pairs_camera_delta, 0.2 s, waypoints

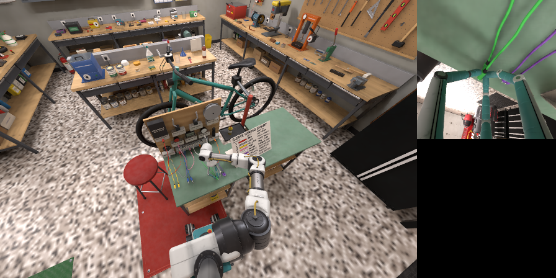R 76 316 1174, 32 82 48, 86 -46 23, 5, tips 0 -19 198, 4 1 199, -4 1 200. Base. Camera 1167, -1 -59 -80

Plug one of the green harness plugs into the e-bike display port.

position x=+1 y=+3 z=+6 rotation rx=+0.0 ry=-0.4 rz=-0.5 grip=+11 thumb thumb_x=+0 thumb_y=+10 thumb_z=-3 index index_x=-18 index_y=-9 index_z=-8 middle middle_x=+19 middle_y=-9 middle_z=-9
